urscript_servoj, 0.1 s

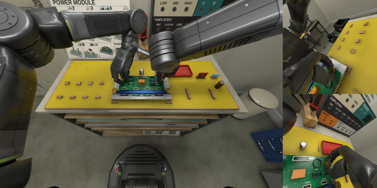R joints 145 18 -124 118 86 -76 124, 482 -93 77, 0 1 -100, 86 -51 0, 18, tips 15 30 124, 25 62 126, 6 64 126, -10 43 56, -22 42 51. L joints 119 11 -108 71 128 -115 -151, 485 91 75, -1 0 -100, 86 -51 -1, 18, tips 14 -30 124, 24 -63 125, 6 -63 125, -10 -43 56, -22 -42 51. Torso joints 150. Base. Head 0 45. Camera 180 0 411, 54 0 -84, 0 -100 0
servoj([2.5254, 0.3132, -2.1709, 2.0623, 1.4945, -1.3191, 2.1631]) # right
rq_move(208) # right
set_thumb([0.015, 0.030, 0.124]) # right
set_index([0.025, 0.062, 0.126]) # right
set_middle([0.006, 0.064, 0.126]) # right
set_ring([-0.010, 0.043, 0.056]) # right
set_little([-0.022, 0.042, 0.051]) # right
servoj([2.0832, 0.1865, -1.8830, 1.2447, 2.2316, -2.0155, -2.6399]) # left
rq_move(207) # left
set_thumb([0.014, -0.030, 0.124]) # left
set_index([0.024, -0.063, 0.125]) # left
set_middle([0.006, -0.063, 0.125]) # left
set_ring([-0.010, -0.043, 0.056]) # left
set_little([-0.022, -0.042, 0.051]) # left
set_torso([0.150])
set_base([0.000, 0.000, 0.0000])
set_head([0.0002, 0.7854])

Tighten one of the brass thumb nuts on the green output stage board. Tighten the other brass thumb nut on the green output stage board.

servoj([2.5267, 0.3183, -2.1707, 2.0715, 1.4838, -1.3146, 2.1439]) # right
rq_move(202) # right
set_thumb([0.015, 0.028, 0.124]) # right
set_index([0.025, 0.063, 0.126]) # right
set_little([-0.021, 0.041, 0.051]) # right
servoj([2.0820, 0.1880, -1.8808, 1.2373, 2.2427, -2.0148, -2.6188]) # left
rq_move(202) # left
set_index([0.024, -0.065, 0.125]) # left
set_middle([0.006, -0.065, 0.125]) # left
set_ring([-0.011, -0.042, 0.056]) # left
set_little([-0.021, -0.042, 0.051]) # left
set_base([0.000, 0.000, -0.0003])
